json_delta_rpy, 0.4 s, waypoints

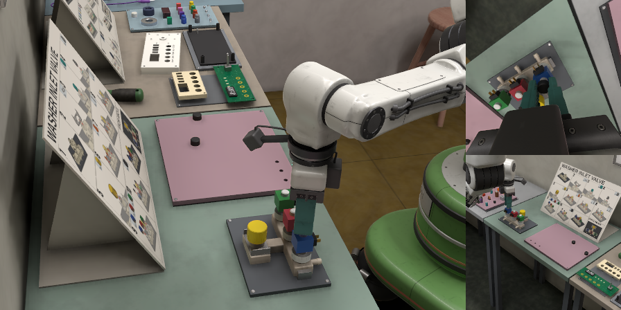R 870 186 95, 0 0 -100, 71 70 0, 19. Base. Camera 1449 757 744, -51 -66 -55, -80 60 2

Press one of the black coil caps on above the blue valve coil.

{"arm": {"position": {"x": -1.6, "y": 1.2, "z": -4.0}, "rotation": {"roll": 0.2, "pitch": 0.4, "yaw": 0.3}, "grip": 0.00}, "base": {"forward": 0.2, "left": 0.0, "turn_left": 0.0}}
